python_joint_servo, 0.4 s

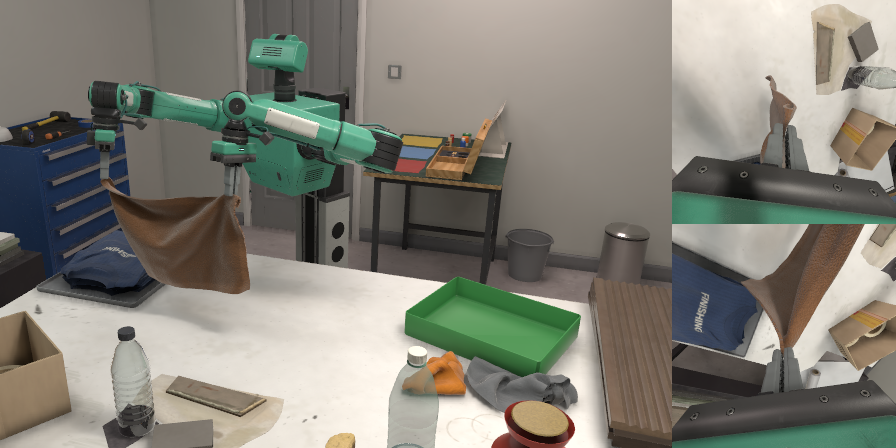R joints 105 3 -87 56 -86 94 -100, 721 42 1210, 16 4 -99, 44 89 11, 3. L joints 113 65 -90 103 -84 101 -43, 564 403 1215, 17 3 -98, 97 15 17, 5. Torso joints 673. Base. Camera 1413 1634 1687, -66 -67 -35, -72 70 2
right.servo_j([1.838, 0.054, -1.517, 0.980, -1.494, 1.644, -1.737])
right.gripper.move(0.003)
left.servo_j([1.973, 1.135, -1.576, 1.796, -1.460, 1.768, -0.756])
left.gripper.move(0.005)
torso.move(0.673)
base.move(0.000, 0.000, 0.000)

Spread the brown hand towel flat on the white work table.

right.servo_j([1.838, 0.069, -1.515, 1.007, -1.492, 1.645, -1.734])
right.gripper.move(0.001)
left.servo_j([1.972, 1.131, -1.577, 1.792, -1.467, 1.766, -0.766])
left.gripper.move(0.007)
